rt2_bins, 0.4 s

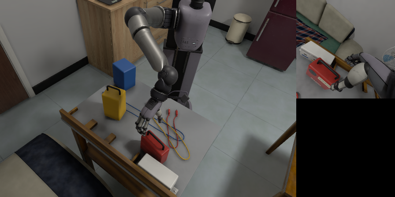R 656 -146 172, 11 13 -99, 75 -66 0, 74, tips 13 -4 104, 18 83 105, 3 83 105, -10 83 102. Base. Camera 1086 -156 788, -68 -2 -73, -11 99 7

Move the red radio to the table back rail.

0 133 128 114 128 128 128 21 128 128 128 128 128 128 128 128 128 128 128 128 128 128 128
